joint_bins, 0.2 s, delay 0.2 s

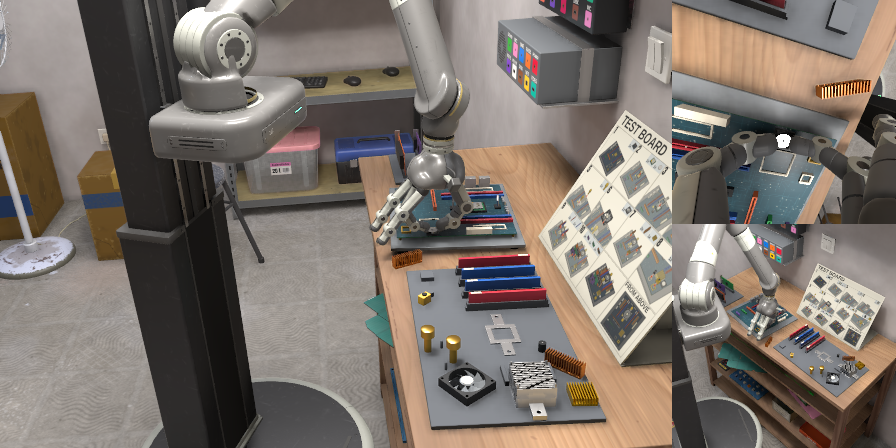R joints -60 55 -39 125 62 38 103, 415 154 35, -6 -4 -100, -85 -52 7, 12, tips 0 -20 158, 30 114 166, 0 16 160, -30 113 166. Torso joints 879. Base. Camera 713 -1104 717, -33 83 -46, 94 34 -7

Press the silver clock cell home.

128 128 128 128 128 128 128 34 128 128 128 128 133 124 128 128 128 128 133 124 128 128 128 128
